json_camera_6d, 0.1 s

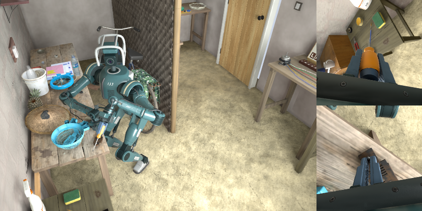R -456 222 1871, 1 79 62, 94 20 -27, 6. L -355 162 1486, -36 93 -6, 35 19 92, 30. Base. Camera 1349, -1 -79 -62
{"right": {"position": [-0.456, 0.222, 1.871], "rotation": [0.333, -0.585, 0.739, 0.943, 0.197, -0.269], "gripper": 0.006}, "left": {"position": [-0.355, 0.162, 1.486], "rotation": [-0.865, -0.314, 0.391, 0.346, 0.190, 0.919], "gripper": 0.030}, "base": [0.000, 0.000, 0.000]}

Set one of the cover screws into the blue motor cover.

{"right": {"position": [-0.456, 0.222, 1.871], "rotation": [0.332, -0.586, 0.739, 0.943, 0.197, -0.268], "gripper": 0.003}, "left": {"position": [-0.355, 0.162, 1.486], "rotation": [-0.865, -0.314, 0.391, 0.346, 0.191, 0.919], "gripper": 0.000}, "base": [0.000, 0.000, 0.000]}
